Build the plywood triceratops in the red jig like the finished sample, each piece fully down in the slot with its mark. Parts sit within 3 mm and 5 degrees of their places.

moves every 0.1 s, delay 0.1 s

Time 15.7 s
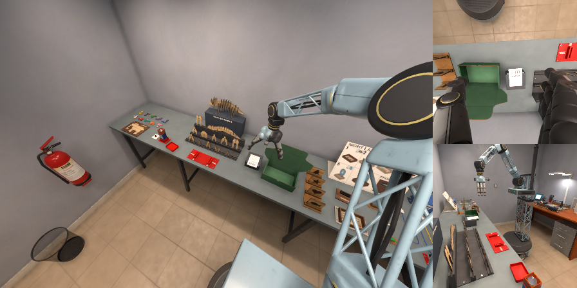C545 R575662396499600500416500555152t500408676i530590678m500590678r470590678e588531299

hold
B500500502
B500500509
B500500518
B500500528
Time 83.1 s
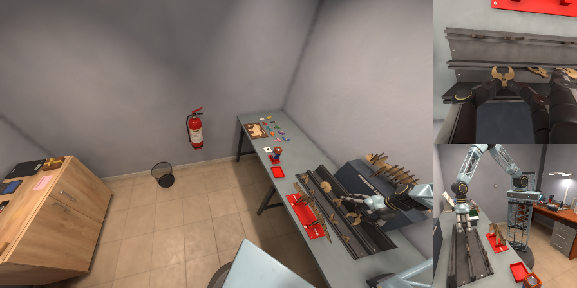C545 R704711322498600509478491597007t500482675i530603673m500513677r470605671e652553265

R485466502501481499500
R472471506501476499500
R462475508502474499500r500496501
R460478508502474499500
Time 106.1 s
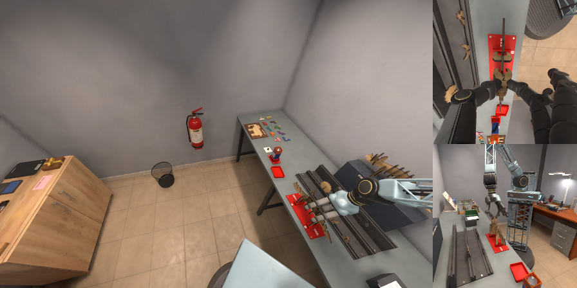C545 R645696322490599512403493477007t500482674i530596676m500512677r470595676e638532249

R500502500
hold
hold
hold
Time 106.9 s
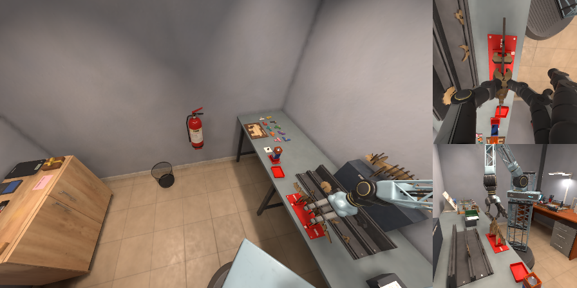C545 R645698322491599512403493477007t500482674i530596676m500512677r470595676e639534251

R501505500
R500505500501500500500
R500505500
R500505499
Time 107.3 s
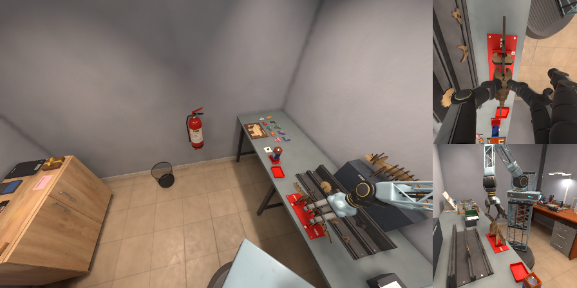C545 R646700322490599513403493478007t500482674i530596676m500512677r470595676e641535251

R500505499
R500505500
R500505500
R500505500
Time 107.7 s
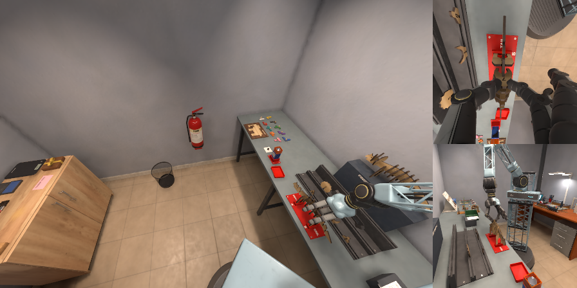C545 R646702322490599513403493478007t500482674i530596676m500512677r470595676e642536252

R500505500
R500505500
R500505500
R500505500
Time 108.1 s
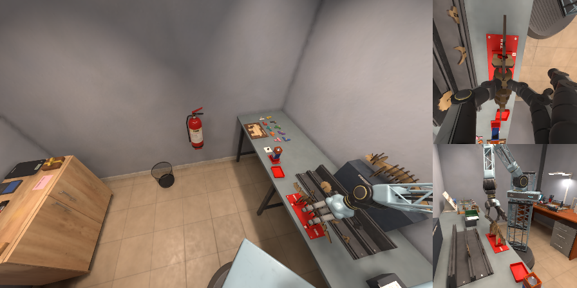C545 R646705322490599513403493478007t500482674i530596676m500512677r470595676e643538254

R500504500
hold
hold
R500500500
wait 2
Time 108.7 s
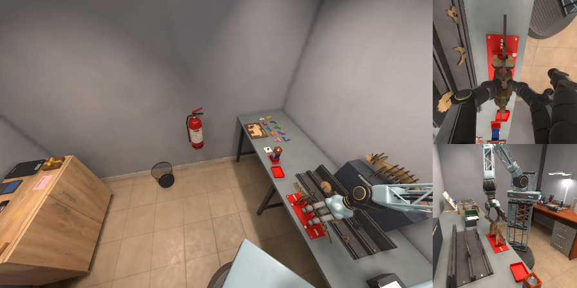C545 R646706322490599513403493478007t500482674i530596676m500512677r470595676e643538254

hold
Rt500515494i500499500m500477489
R499501500499500500500t500503499i500499500m500496499
Rt500499500i500501500m500500501
Ri500501500m500500499
Rt500499500m500500499
Rt500499500m500500499
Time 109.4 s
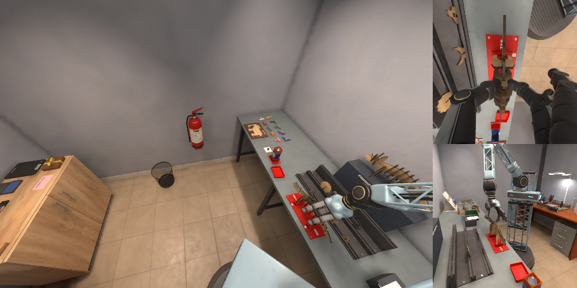C545 R646706322490599512403493478011t500481675i530596676m500515678r470595676e643538255

Rt500496500m500503500
R500500500t500490500i500513493m500511500r500514493
Rt500486500i500517490m500514500r500520489
Rt500491501i500516490m500510501r500523486
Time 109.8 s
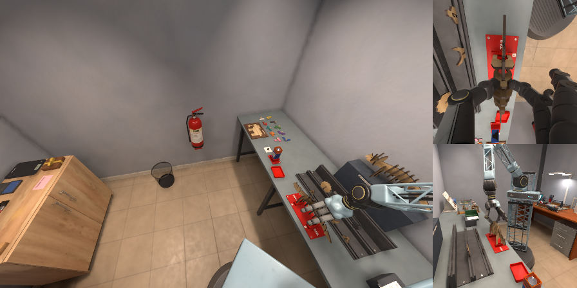C545 R646706322490599512403493478023t500475675i530602673m500521677r470601673e643539255

Rt500496501i500514490r500515489
Rt500501501i500513490r500511491
Ri500510492
R500498500t500498500i500506495m500503500
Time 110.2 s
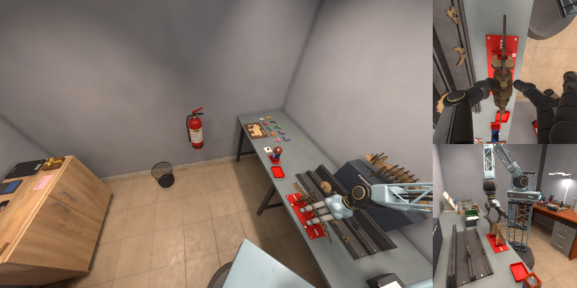C545 R646706322490599512403493478036t500469676i530620661m500528678r470621660e643539255

R500490500500501500500t500494500m500506500r500502498
R501481501500504500500t500491500m500510500
R505473506499511500500t500489500i500501499m500511500r500501499
R511472513498519501500t500488500m500512500
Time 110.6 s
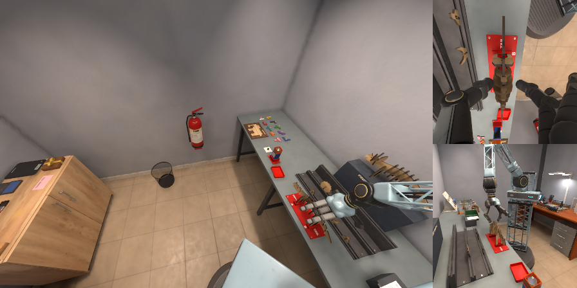C545 R646701323490599512402493482049t500463676i530624657m500535678r470624657e641536253

R521479525497525501500t500487500m500512500
R529489533497528501500t500487500m500512500
R533498538497529501500t500487500m500512500
R534502538498529500500t500489500m500510500
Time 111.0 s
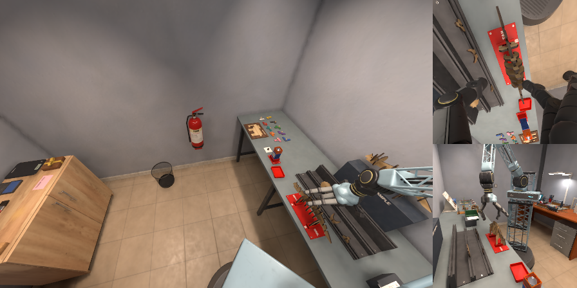C545 R657694335493599511403491523080t500448676i530625657m500551679r470624657e636534260

R533505537498529500500t500493500
R533506537498528500500
R533509537497528500500
R533510537497528500500
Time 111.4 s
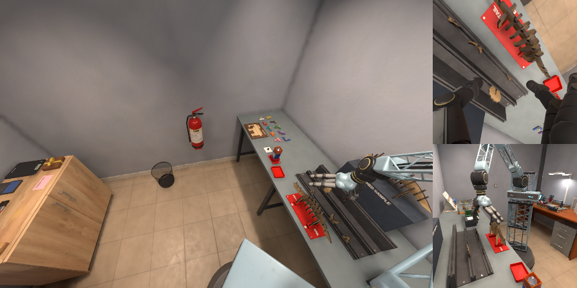C545 R669696348496599510418491556093t500441676i530625657m500557679r470624657e637540270

R532511537497529500500
R531513537498529500500
R531517536498529499500
R529520533498527499500
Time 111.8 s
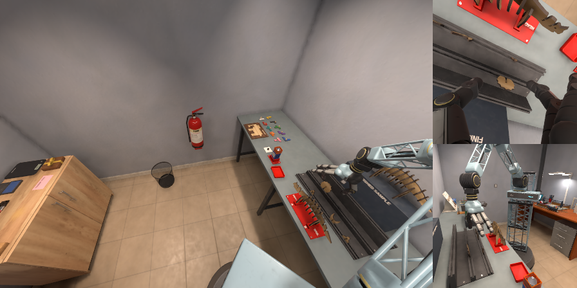C545 R682701363497600507447493585093t500441676i530625657m500557678r470624657e639551286

R523523526498524499500
R516523518499519500500
R508520509500511499500
R503515503500504499500
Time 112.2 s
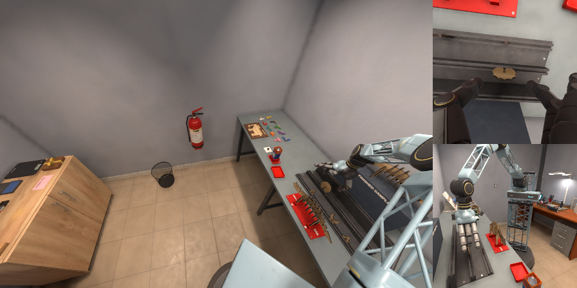C545 R691710373499600504478496597093t500441676i530625657m500557678r470624657e640566300

R500508500
hold
hold
hold
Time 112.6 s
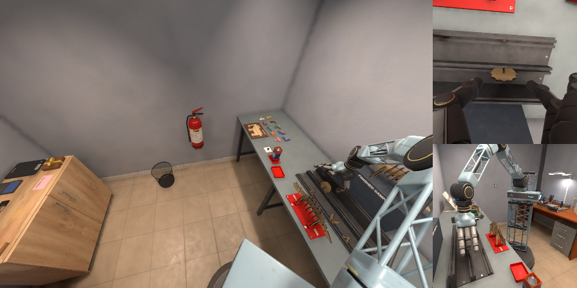C545 R691713374499600504478496598093t500441676i530625657m500557678r470624657e640567301

hold
R501501500t500501500
R501507500t500504500m500497500
R502514500500501500500t500505500m500496500
R501520501t500504500
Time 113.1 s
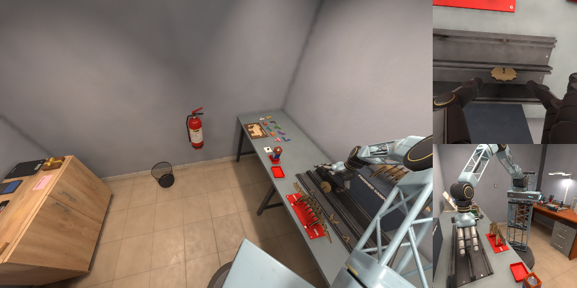C545 R691713374499600504478496597092t500442676i530625657m500557678r470624657e640567301

R501521500t500503500m500496500
R500517500t500504500m500496500
R500512500t500504500m500495500
R500507500t500504500m500495500
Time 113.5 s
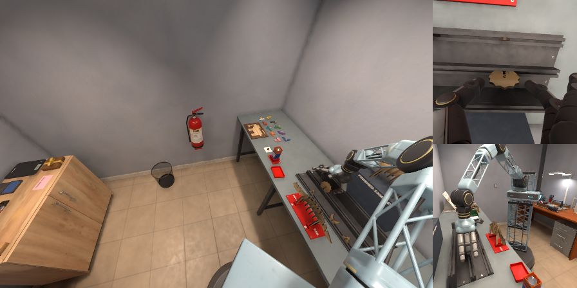C545 R691721374499600504479496598083t500446676i530625657m500552678r470624657e642573303

R500504500t500504500m500495500
R500501500t500505500m500495500
Rt500505500m500495500
Rt500505500m500495500
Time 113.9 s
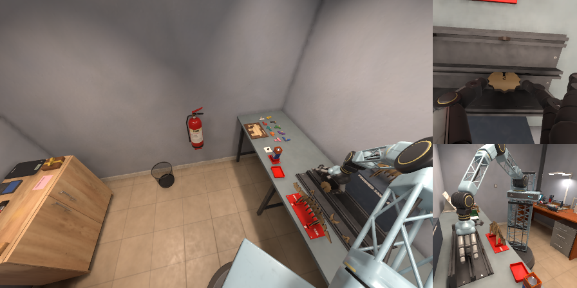C545 R691723374499600504479496598073t500450676i530625657m500547678r470624657e643574304

Rt500505500m500495500
Rt500505500m500495500
Rt500505500m500494500
Rt500505499i500499501m500493498
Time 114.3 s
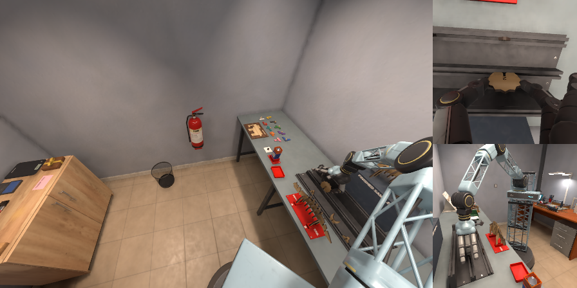C545 R691723374499600504479496598062t500456676i530625657m500541679r470624657e643574304

Rt500515497i500494505m500476494r500495505
Rt500525493i500493506m500462487r500493506
Rt500529492i500493506m500458485r500493506
Rt500530491i500492506m500457484r500492506
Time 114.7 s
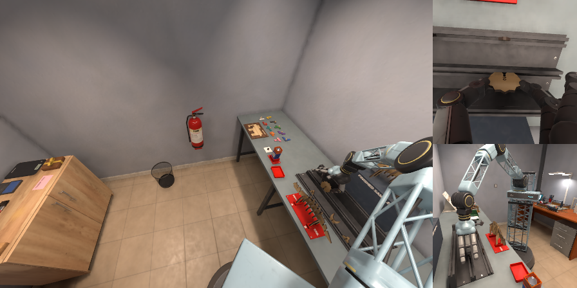C545 R691723374499600504479496598058t500458676i530619662m500539678r470619662e643574304

Rt500529492i500492506r500492506
R500498500i500492506r500492506
R500491500i500492505r500492505
R499483500500499500500i500492505r500492505
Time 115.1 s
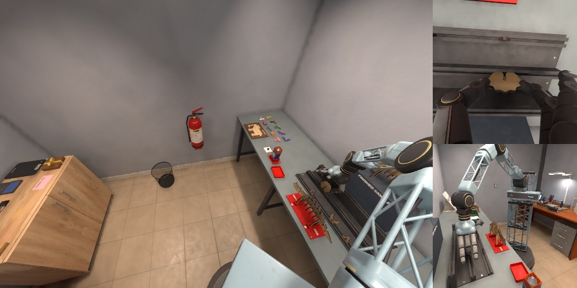C545 R691723374499600504479496598058t500458675i530611668m500539678r470611668e642574304

R496475499501492500500i500493504r500493504
R491473497501484500500i500493504r500492504
R484472495501478499500
R475475494502475499500i500496502r500494503
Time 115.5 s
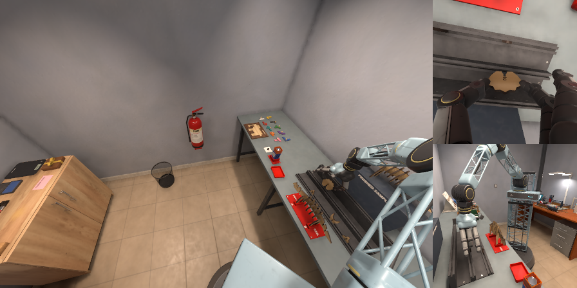C545 R689713373499600505465495593058t500458675i530602673m500539678r470601673e641567300

R470477493502473499500i500497501r500494502
R469480491501473499500
R468483491501474499500i500497501r500497501
R466485492502474499500i500497501
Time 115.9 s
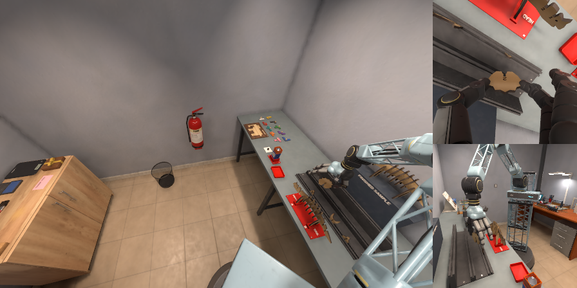C545 R675703370499600508429494570058t500458675i530597675m500539678r470594676e638554291

R465486492502473499500
R465487491501473499500
R465488491501474499500
R465489491502474499500
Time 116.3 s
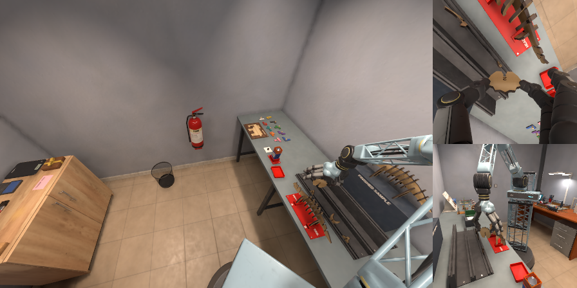C545 R663699367499600510410495543058t500458675i530595676m500539678r470594676e636548285

R465491490502474499500
R464493491502473499500
R463496491501473500500
R464500492501475500500
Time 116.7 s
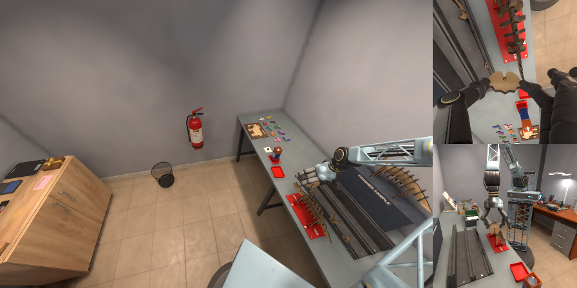C545 R648695363497599512400496506058t500458675i530595676m500539678r470594676e634541279

R472509493501480500500
R481517495501485500500
R490519498501492500500
R497514499
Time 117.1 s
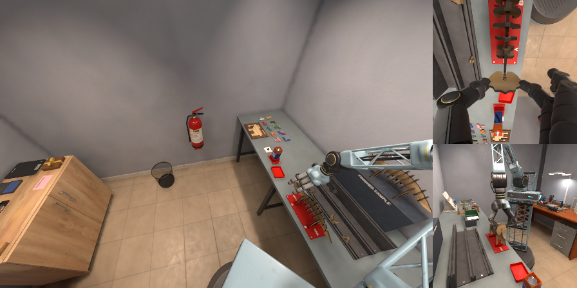C545 R638699360495599512402497479058t500458675i530595676m500539678r470594676e634541278

R499508499
hold
hold
hold
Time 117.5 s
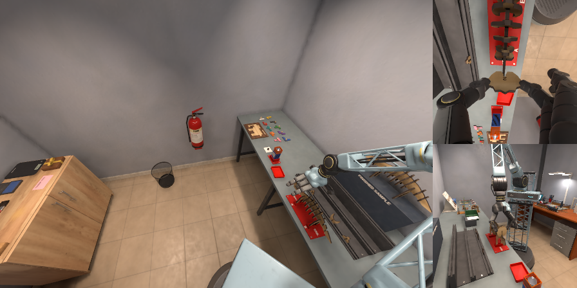C545 R637702360494599513402497479058t500458675i530595676m500539678r470594676e635543280

hold
R501501500
R501503501
R501505501499500500500
R501505501
R501505500
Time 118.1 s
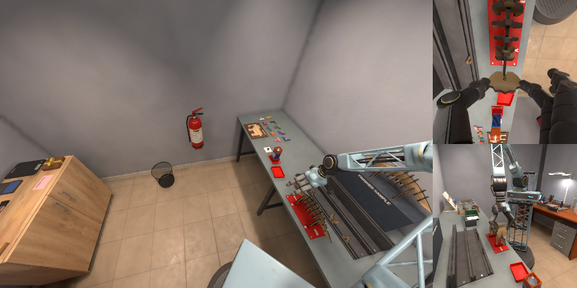C545 R638703360494599513402497479058t500458675i530595676m500539678r470594676e636544280

R500506500
R500506500
R500506500
R500505500
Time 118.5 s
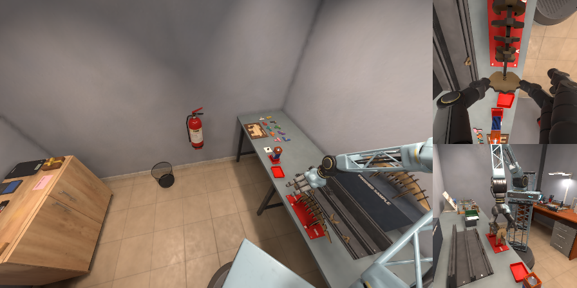C545 R638706360494599512402497479058t500458675i530595676m500539678r470594676e636546282

R500505500
R500506500
R500506500
R500505500
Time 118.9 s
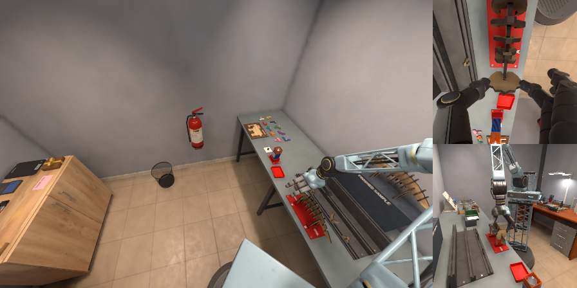C545 R638708360494599512402497479058t500458675i530595676m500539678r470594676e637547283

R500505500
R500504500
hold
hold
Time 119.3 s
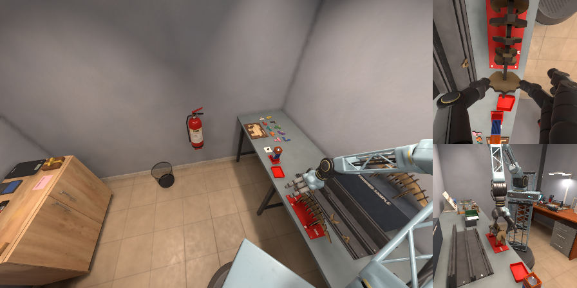C545 R638710361494599512402497479058t500458675i530595676m500539678r470594676e637548284

hold
Rt500519496m500471492
R500501500499500500500t500505499m500493499
Rt500499500m500500501
Rm500501500
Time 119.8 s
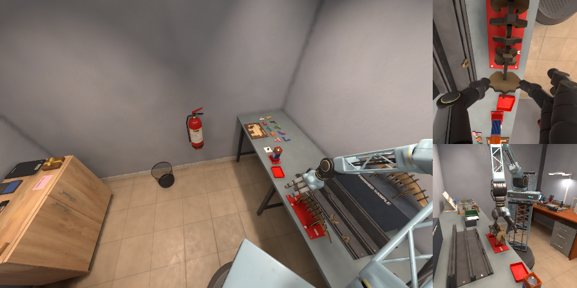C545 R638710361494599512402497479059t500458675i530595676m500540678r470594676e637548285

R500500500t500499500
Rt500499500
Rt500496500m500502500
Rt500492500i500512494m500507500r500513494
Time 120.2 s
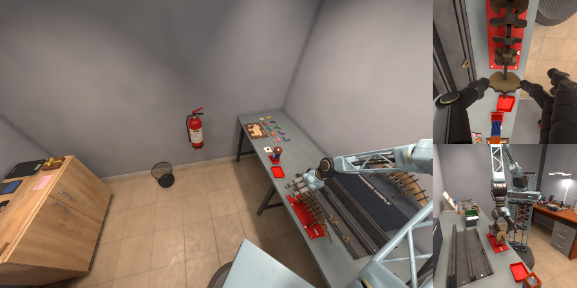C545 R638710360494599511402497479064t500455675i530595676m500542678r470594676e637548285

Rt500488500i500520489m500512500r500517491
Ri500520488m500511500r500517490
Ri500516489r500516489
Ri500511491r500514490
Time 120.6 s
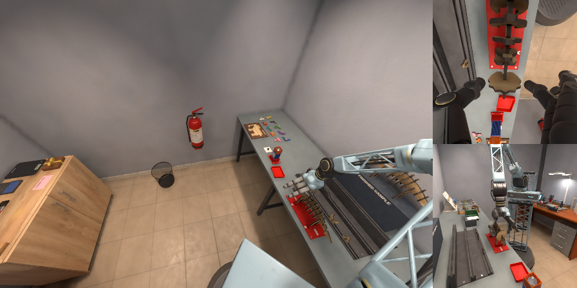C545 R638710360494599511402497479086t500445676i530616664m500554678r470613666e637548285

R500498500t500503500i500509493m500498500r500511491
R500491499500501500500t500506500m500495500r500506495
R501482498500503500500
R505474495500511501500t500505500m500495500
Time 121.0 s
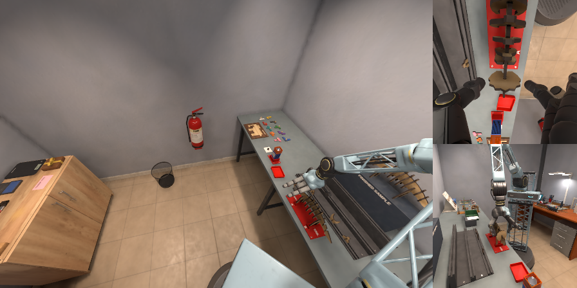C545 R638708360495599511402497480081t500447676i530625657m500551678r470622659e637548284

R511471490499519501500t500501500m500499500
R521475481498524501500t500506500i500498502m500490499r500499500
R528481474498527502500t500501500i500499500m500499500r500501499
R533489470498529502500t500503500m500495500r500501499
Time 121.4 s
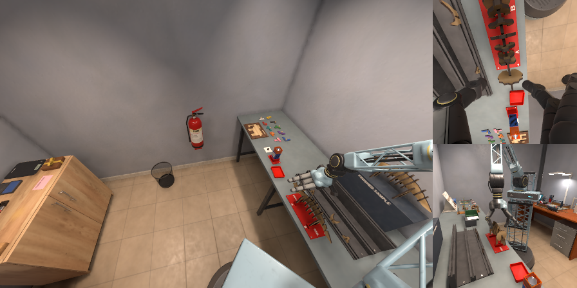C545 R644698355496599511400496506071t500451676i530624657m500545678r470622659e633540278

R535495468498529502500t500499500i500501499m500502500r500505496
R533501469498528502500i500505496m500501500
R534504469498528501500i500505496r500502498
R534508469498529501500
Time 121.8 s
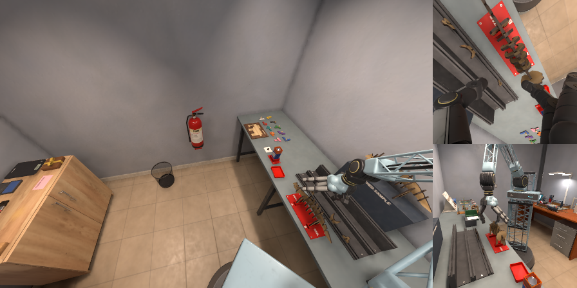C545 R659697341498600510414493550071t500451676i530624657m500546678r470625657e633536270

R533511470498529501500
R532516471498529501500
R530521473498528501500
R525529477497528501500
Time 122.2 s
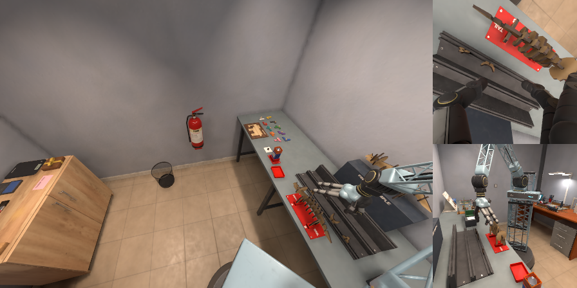C545 R671702330499600508438493578071t500451676i530624658m500546678r470625657e635537269

R520534481497528501500
R513534488498524501500
R508530493499519500500
R503523496499512500500
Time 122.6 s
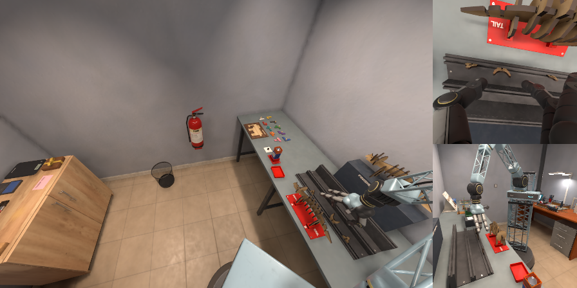C545 R679715323499600505470495595071t500451676i530623658m500546678r470625657e640545275

R500517499
R500509500500501499500
R500503500
hold
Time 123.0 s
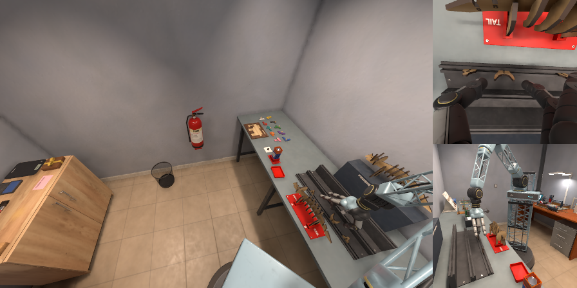C545 R679721323499600504478496597071t500451676i530623658m500546678r470625657e643550279

hold
hold
R499507500500500501500t500502500m500498500
R499514500t500505500m500495500
R500517500
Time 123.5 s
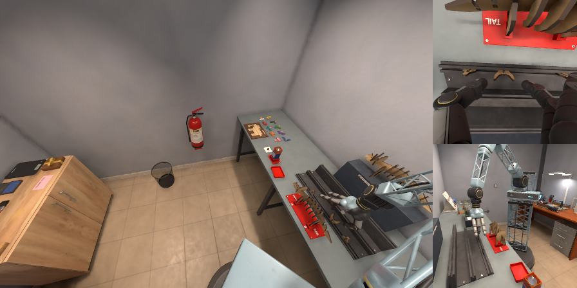C545 R679722323499600505478495597071t500451676i530623658m500546678r470625657e643550280

R500514501t500505500m500495500
R499509500t500505500m500495500
R500506500t500505500m500495500
Rt500505500m500495500
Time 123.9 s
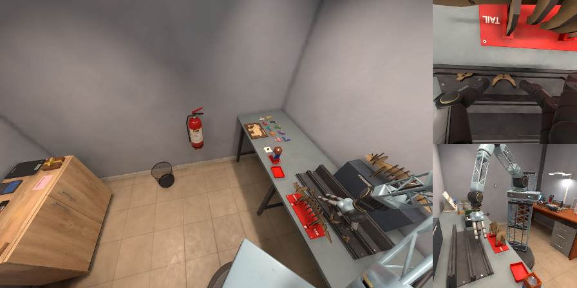C545 R679727323499600504478495597060t500457676i530623658m500540678r470625657e645555282

Rt500505500m500495500
Rt500505500m500495500
Rt500505500m500495500
Rt500505500m500495500
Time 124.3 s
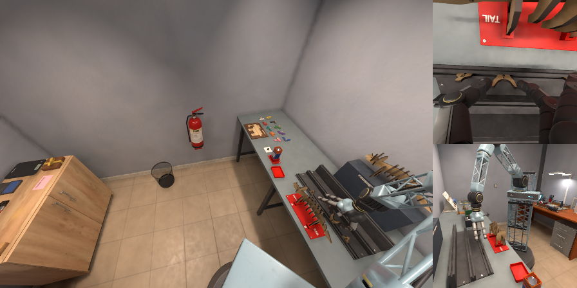C545 R679728323499600505478495597049t500462676i530623658m500534678r470625657e646555282

Rt500504499i500501499m500494498r500499501
Rt500514496i500498502m500478493r500495504
Rt500524492i500494505m500463485r500493506
Rt500527491i500491507m500460483r500493506
